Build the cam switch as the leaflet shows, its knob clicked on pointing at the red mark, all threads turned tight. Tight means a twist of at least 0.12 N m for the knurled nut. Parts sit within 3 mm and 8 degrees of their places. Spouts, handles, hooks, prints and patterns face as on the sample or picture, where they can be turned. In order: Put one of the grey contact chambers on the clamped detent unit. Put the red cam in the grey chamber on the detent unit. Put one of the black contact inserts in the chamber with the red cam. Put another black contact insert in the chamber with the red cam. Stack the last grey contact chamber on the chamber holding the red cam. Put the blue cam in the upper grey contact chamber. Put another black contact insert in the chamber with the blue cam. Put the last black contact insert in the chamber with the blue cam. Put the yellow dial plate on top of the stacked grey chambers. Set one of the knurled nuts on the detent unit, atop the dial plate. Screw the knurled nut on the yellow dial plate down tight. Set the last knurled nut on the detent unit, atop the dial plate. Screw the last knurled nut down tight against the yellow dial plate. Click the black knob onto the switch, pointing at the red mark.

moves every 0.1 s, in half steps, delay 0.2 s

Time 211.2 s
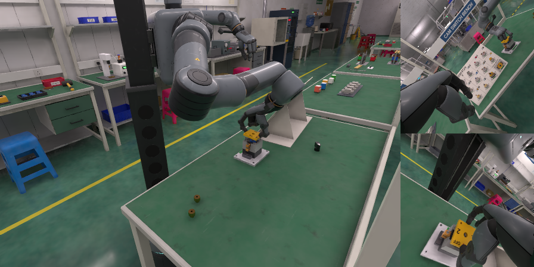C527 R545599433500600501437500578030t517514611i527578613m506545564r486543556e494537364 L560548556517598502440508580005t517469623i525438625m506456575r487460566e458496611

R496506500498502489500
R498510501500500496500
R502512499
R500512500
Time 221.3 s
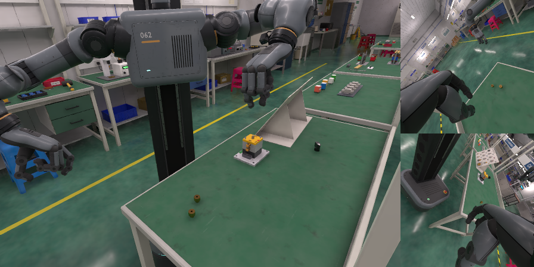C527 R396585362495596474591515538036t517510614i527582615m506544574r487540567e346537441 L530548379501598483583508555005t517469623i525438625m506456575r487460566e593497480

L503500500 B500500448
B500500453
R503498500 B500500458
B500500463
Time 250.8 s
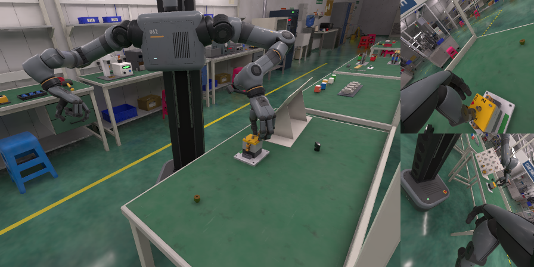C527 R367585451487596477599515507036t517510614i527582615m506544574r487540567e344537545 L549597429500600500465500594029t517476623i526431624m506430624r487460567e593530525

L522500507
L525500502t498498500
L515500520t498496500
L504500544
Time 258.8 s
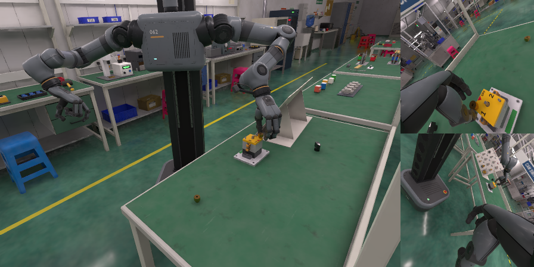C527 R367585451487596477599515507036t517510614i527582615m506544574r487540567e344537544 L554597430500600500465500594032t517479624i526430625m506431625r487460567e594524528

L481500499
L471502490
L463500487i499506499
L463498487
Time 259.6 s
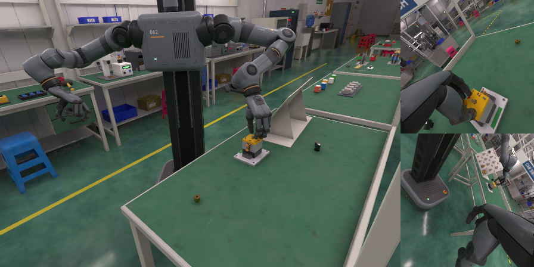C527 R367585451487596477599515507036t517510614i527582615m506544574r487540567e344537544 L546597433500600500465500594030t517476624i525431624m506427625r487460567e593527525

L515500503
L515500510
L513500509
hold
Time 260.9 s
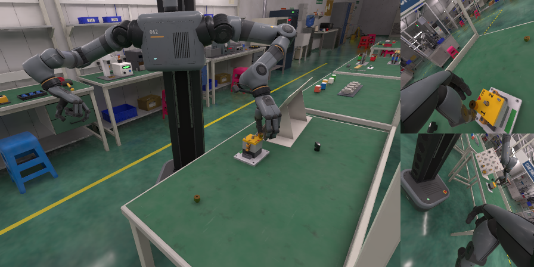C527 R367585451487596477599515507036t517510614i527582615m506544574r487540567e344537544 L554597431500600500465500594030t516477623i526430624m506430625r487460567e594523528

L480502501
L471502493
L465500488i500504500
L465498488i500504500
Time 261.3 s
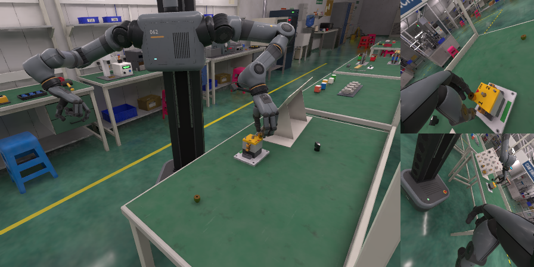C527 R367585451487596477599515507036t517510614i527582615m506544574r487540567e344537544 L552597436500600500465500594031t516476623i526427625m506430625r487460567e594522531

L479500488i500501500
L511500491
L529500493500492500500m500503499
L523500498500478500500m500501500e499504497
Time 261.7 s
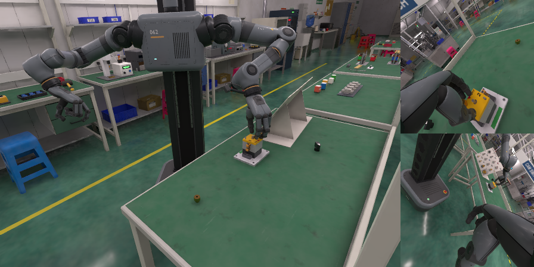C527 R367585451487596477599515507036t517510614i527582615m506544574r487540567e344537544 L546597433500600500465500594030t516476623i526431625m506429625r487460567e593526525

L512500501500460500500
L503500499500440500500m500499500
L498500499501426498500
L497500501501422498500
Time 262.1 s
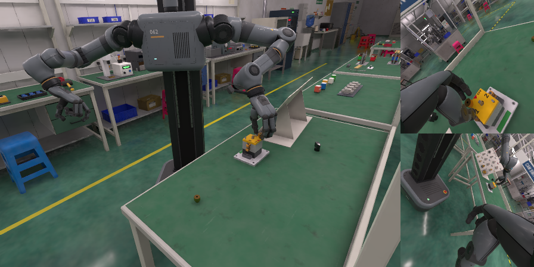C527 R367585451487596477599515507036t517510614i527582615m506544574r487540567e344537544 L551597432500600500450500587029t516476623i526431625m506431625r487460567e593528525

L497500501501440498500
L497500501501470498500e484530477
hold
hold
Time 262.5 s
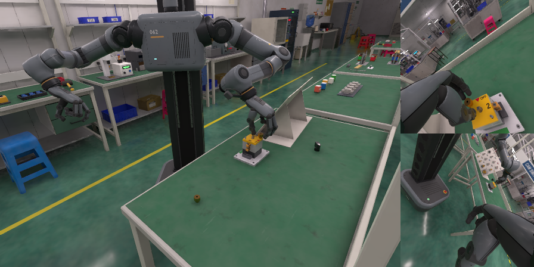C527 R367585451487596477599515507036t517510614i527582615m506544574r487540567e344537544 L551597432500600500415500553029t516476623i526430625m506430624r487460567e586547516

hold
Lt500496500i500505500m500505500
hold
Lt500496500i500505500m500505500
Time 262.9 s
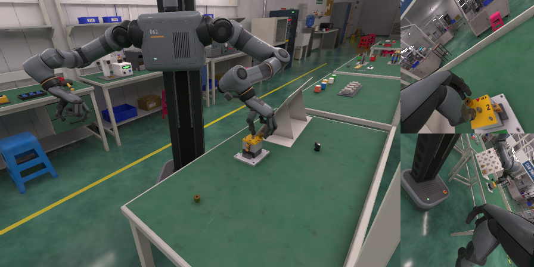C527 R367585451487596477599515507036t517510614i527582615m506544574r487540567e344537544 L550597432500600500412500547029t516476623i526431625m506430624r487460567e586547515

Lt500496500i499505500m500505500
Li500505500m500505500
Lt500497500i499506500m500505500
L500500500t500496501i500500499m500499500
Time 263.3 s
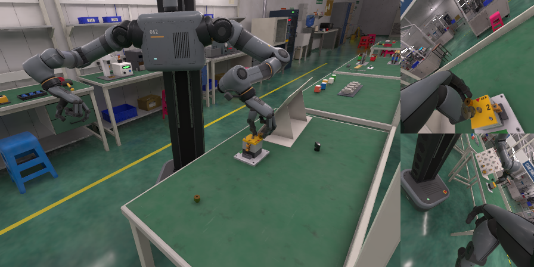C527 R367585451487596477599515507036t517510614i527582615m506544574r487540567e344537544 L550597432500600500412500547018t516471623i525437625m506436625r487460567e586547515

Lt500496500i500499499
Lt500495500
Lt500498500m500501500
Lt501490497i499506499m500506498r500500499
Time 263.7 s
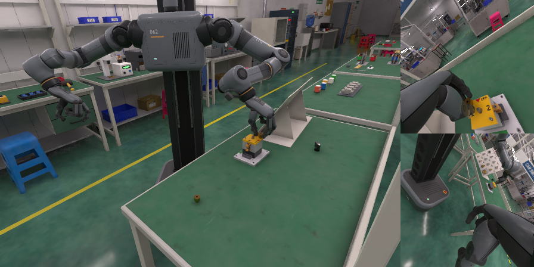C527 R367585451487596477599515507036t517510614i527582615m506544574r487540567e344537544 L551597432500600500412500547014t516468624i525437625m506437625r487460567e586547515

Lt502484494i499510497m500509496r500500497
Lt502482493i499510497m500509496
Lt502480492i499510496m500510496r500500497
Lt503477491i499512496m500511496r500500497
Lm500511495r500500497
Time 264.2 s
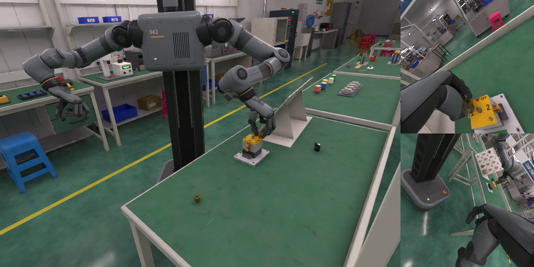C527 R367585451487596477599515507036t517510614i527582615m506544574r487540567e344537544 L550597432500600500412500547010t517465623i525439624m506438624r487460564e586547515

Lr500500497
Li499511496r500500497
L500498500500502500500
L502498501500516500500r500499497
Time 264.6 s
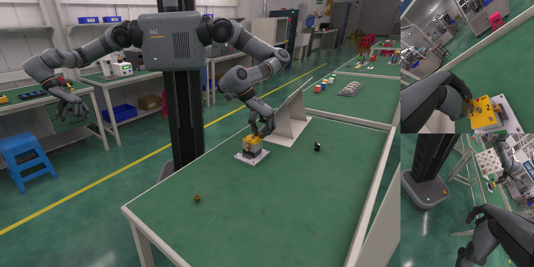C527 R367585451487596477599515507036t517510614i527582615m506544574r487540567e344537544 L550597432500600500412500547009t517465623i525440624m506439624r487460560e586547515

L502498501500530500500
L502498501499536502500t502475489i499512496m500511495
L502498501499536502500t503472487i499513495m500512494r500499499
L502498501500536500500t503469485i499515494m500514493
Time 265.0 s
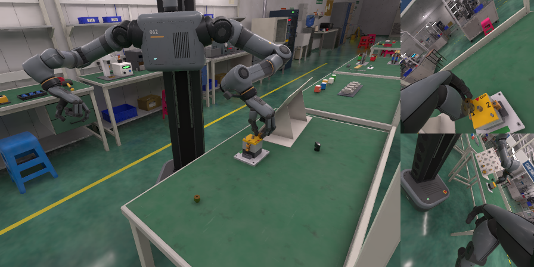C527 R367585451487596477599515507036t517510614i527582615m506544574r487540567e344537544 L550597432500600500420500559009t517465623i525440624m506439624r487459557e587544517

L502498501500538500500t503468484i499516493m500515493r500499499e517450518
L502498501500538500500
L502498501500538500500
L502498501499536502500
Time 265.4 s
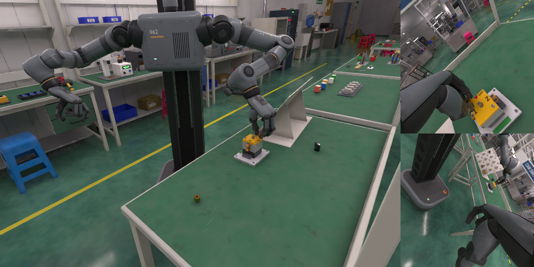C527 R367585451487596477599515507036t517510614i527582615m506544574r487540567e344537544 L550597433500600500439500579008t518464623i525440624m506439624r486458556e591534522

L502498501499536502500
L503498499500538500500e508452513
L503498499500538500500
L503498499500538500500
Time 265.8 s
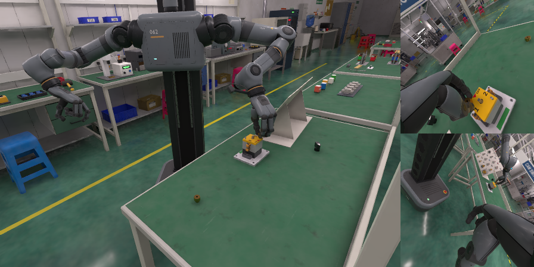C527 R367585451487596477599515507036t517510614i527582615m506544574r487540567e344537544 L550597433500600500463500593008t518464623i525439624m506439624r486457556e593525527

L503498499499536502500
L503498499499526502500
L503498499500518500500
L503498499500514500500t501469485e502482494
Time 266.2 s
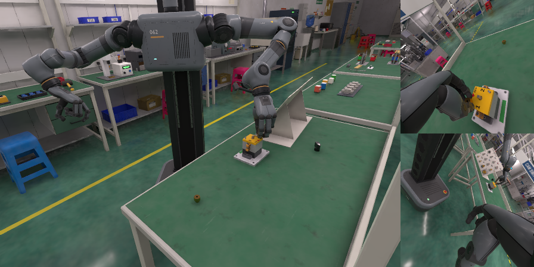C527 R367585451487596477599515507036t517510614i527582615m506544574r487540567e344537544 L551597433500600500489500599008t518464623i525439624m506439624r486457556e594517528

L503498499500512500500
L503498499500512500500
L503498499500512500500
L503498499500512500500
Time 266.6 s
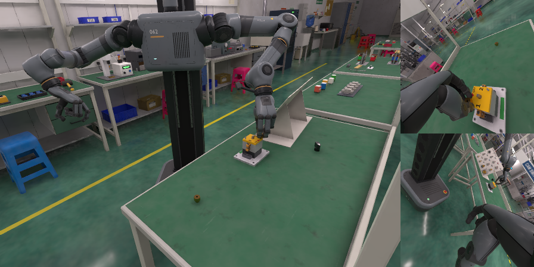C527 R367585451487596477599515507036t517510614i527582615m506544574r487540567e344537544 L551597433500600500499500600008t518464623i525439624m506439624r486457556e595513528

L503498499500512500500
L503498499500514500500
L503498499498514499500
L503498499500512500500
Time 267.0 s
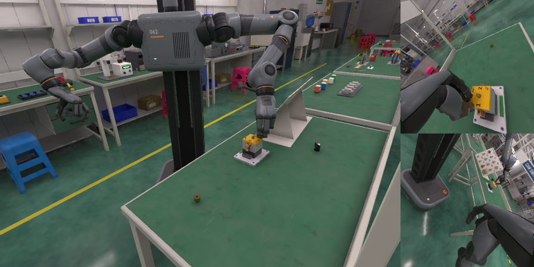C527 R367585451487596477599515507036t517510614i527582615m506544574r487540567e344537544 L551597433500600501508499600008t518464623i525439624m506439624r486457556e595510528

L503498499500514500500
L503498499500524500500
L503498499500530500500
L503498499500520500500
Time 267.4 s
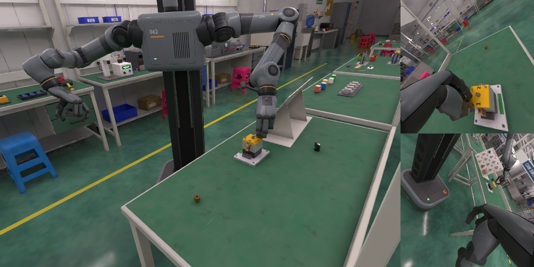C527 R367585451487596477599515507036t517510614i527582615m506544574r487540567e344537544 L551597433500600500519500598008t518464623i525439624m506439624r486457556e595507527

Lt500470485i499518493
L500498500500502500500
hold
Lt503477491i499515495m500511495
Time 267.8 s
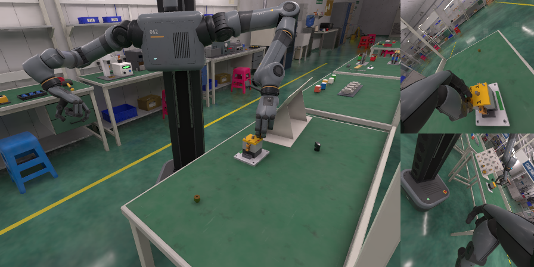C527 R367585451487596477599515507036t517510614i527582615m506544574r487540567e344537544 L551597433500600500531500595008t515463622i525438624m506440624r486457556e594502524

Lt501492498i500505499m500504499
L500496500t501501500i500499500m500499500
Lt500501500i500499500
Lt500501499i500499499m500498499
Lt500502499i500498499m500498499
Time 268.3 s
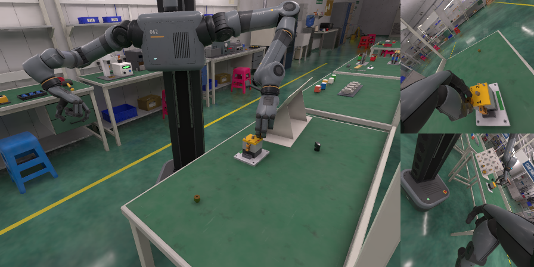C527 R367585451487596477599515507036t517510614i527582615m506544574r487540567e344537544 L551597433500600500531500595010t515465623i525436625m506439625r486457556e594502524

Lt500507500i501495500m500494500r500501502
Lt501509500i501493500m500494500r500501505
Lt502507501i500496501m500496501r500503506
L500500500500498500500t502503501i500500501m500499501r500502506
